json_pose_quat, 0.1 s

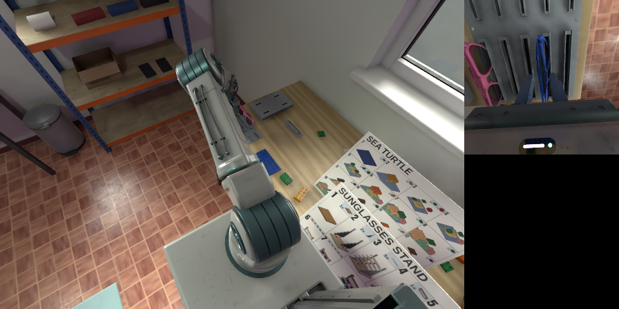R 627 -216 52, 0 0 -100, -3 100 0, 27. Base. Head -29 57. Camera -15 116 868, 47 -26 -84, -49 -87 0
{"arm": {"position": [0.627, -0.216, 0.052], "rotation": [0.000, 0.015, -1.000, -0.001], "gripper": 0.027}, "base": [0.000, 0.000, 0.000], "head": [-0.511, 0.999]}

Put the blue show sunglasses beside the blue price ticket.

{"arm": {"position": [0.626, -0.210, 0.048], "rotation": [0.000, 0.015, -1.000, 0.001], "gripper": 0.025}, "head": [-0.512, 0.999]}
